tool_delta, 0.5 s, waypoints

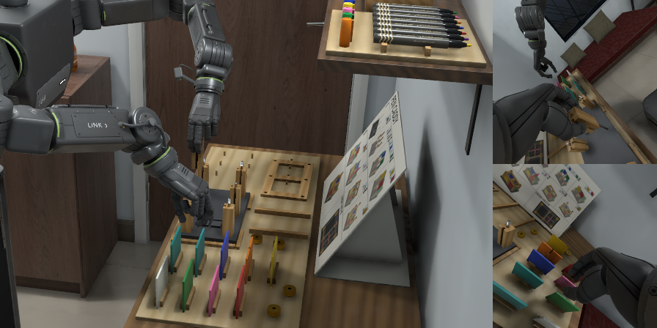R -76 707 1200, 0 100 0, 99 0 -14, 18, tips 13 24 105, 20 55 106, 5 55 105, -8 34 56, -18 32 50. L -80 686 1478, -1 100 0, 14 0 99, 17, tips 12 -24 104, 20 -53 105, 5 -53 105, -9 -36 47, -19 -35 43. Base. Camera 868, 2 44 90, 100 -4 0

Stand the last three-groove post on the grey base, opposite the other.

R501500500500500500501t500500500i500500500m500500500r500500500l500500500 L501488515501500500485t501486496i499505499m500509496r500500500l500500500 B500500500
